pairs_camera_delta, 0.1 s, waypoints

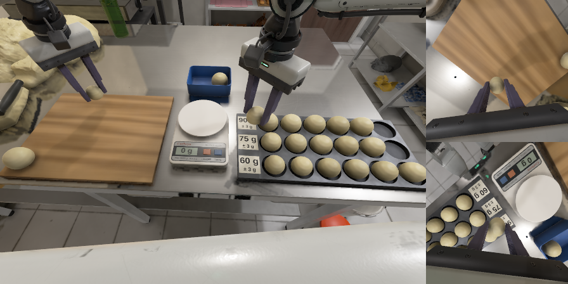R 115 -75 460, 0 56 83, -66 -62 41, 47. L -354 -148 515, -9 50 86, -66 62 -43, 40. Base. Head -4 56. Camera 419, 0 -56 -83

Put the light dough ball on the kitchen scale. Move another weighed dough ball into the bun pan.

R: position x=+100 y=+17 z=-11 rotation rx=-0.4 ry=+0.1 rz=+0.0 grip=-3 | L: position x=+100 y=+17 z=-11 rotation rx=-0.1 ry=+0.2 rz=-0.2 grip=-1 | base forward=+0 left=+0 turn_left=+0.0 | head pan=+0.4 tilt=-0.8
